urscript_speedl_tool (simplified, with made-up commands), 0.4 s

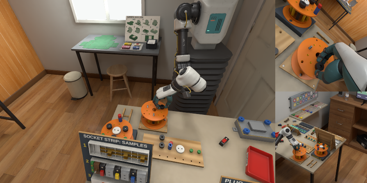R 115 570 532, 0 100 1, -99 0 10, 22, tips 14 28 124, 24 64 125, 6 66 125, -10 43 56, -22 42 51. Base. Camera 685, -2 65 76, 100 4 0

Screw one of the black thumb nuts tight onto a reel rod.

speedl(in_tool([-0.004, 0.002, -0.001, -0.01, 0.01, -1.94]), a=5)
rq_move(179)
set_thumb([0.000, -0.007, 0.000])
set_index([0.000, 0.009, 0.000])
set_middle([0.000, 0.005, 0.000])
set_ring([0.000, 0.000, 0.002])
set_little([0.000, 0.000, 0.000])
set_base([0.000, 0.000, 0.000])
